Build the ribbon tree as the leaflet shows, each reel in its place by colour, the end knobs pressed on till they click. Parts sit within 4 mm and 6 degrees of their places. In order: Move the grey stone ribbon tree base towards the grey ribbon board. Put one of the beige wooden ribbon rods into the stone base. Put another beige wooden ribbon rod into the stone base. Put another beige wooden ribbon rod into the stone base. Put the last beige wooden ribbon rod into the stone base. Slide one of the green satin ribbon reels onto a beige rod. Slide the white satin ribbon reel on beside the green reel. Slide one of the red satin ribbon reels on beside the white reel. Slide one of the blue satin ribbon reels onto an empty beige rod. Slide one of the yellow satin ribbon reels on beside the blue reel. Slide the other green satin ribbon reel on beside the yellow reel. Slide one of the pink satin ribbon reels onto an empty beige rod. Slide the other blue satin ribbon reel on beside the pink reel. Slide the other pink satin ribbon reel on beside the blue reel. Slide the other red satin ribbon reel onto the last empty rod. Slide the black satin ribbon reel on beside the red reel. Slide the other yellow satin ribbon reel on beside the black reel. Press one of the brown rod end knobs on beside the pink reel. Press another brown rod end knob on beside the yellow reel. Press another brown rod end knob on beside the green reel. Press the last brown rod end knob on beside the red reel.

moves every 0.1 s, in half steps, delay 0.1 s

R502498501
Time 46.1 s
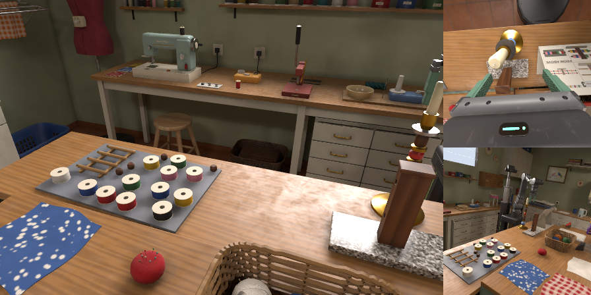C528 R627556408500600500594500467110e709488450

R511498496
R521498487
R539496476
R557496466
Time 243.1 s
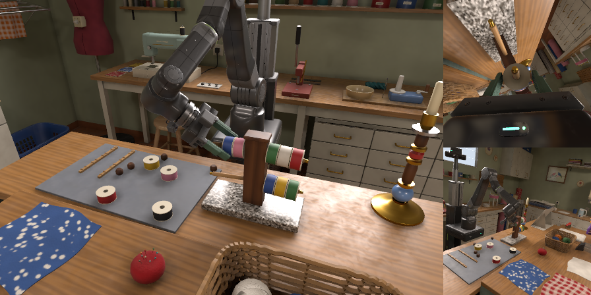C528 R506595430579562496531466589063e502501495

hold
R501500503
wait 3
R488500508
R473500512
R458502516
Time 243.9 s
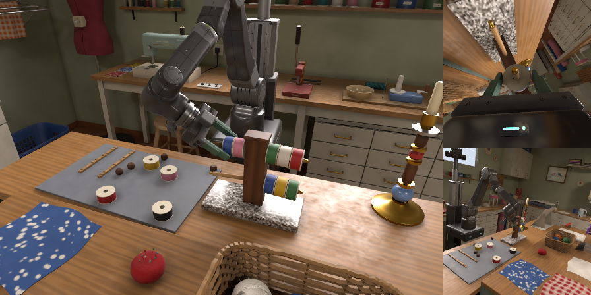C528 R505595431579562496531466589063e501501495

R451506522501500503500
R450514528502498514500
R452524533503494528500
R453530536504492541500
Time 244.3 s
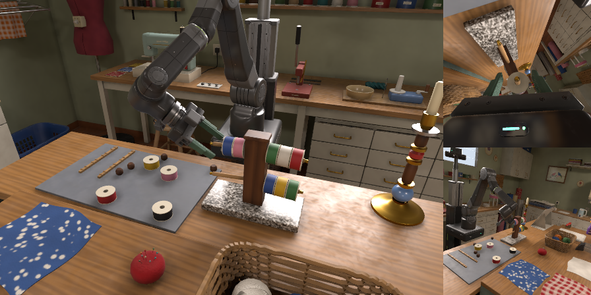C528 R495597435576565497532466588063e498502496

R451534537506492551500
R449534536506490555500
R448534534508490556500
R446534533508490556500
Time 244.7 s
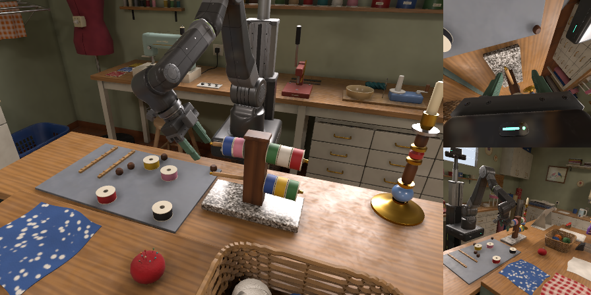C528 R486603442555584502536473589063e502498500

R446534533508490556500
R444534532505490557500
R444534532505490557500
R446532533508490556500
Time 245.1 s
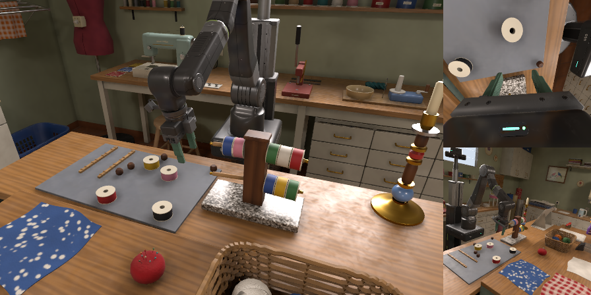C528 R474610449517598511539483591063e508496502

R448530529506490555500
R451530526505490553500
R459528523505490548500
R465524519503492537500
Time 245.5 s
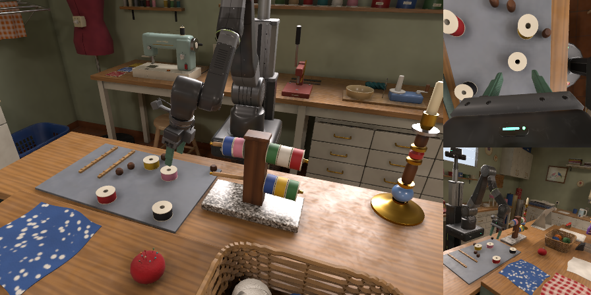C528 R461618456473595516536495593063e511496500

R473520516502496525500
R481516513502498516500
R490512509
R495506506
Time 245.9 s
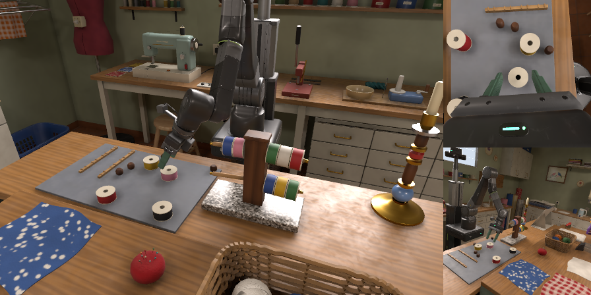C528 R455623459454587517533499594063e510499496

R498502504
hold
hold
R501500503
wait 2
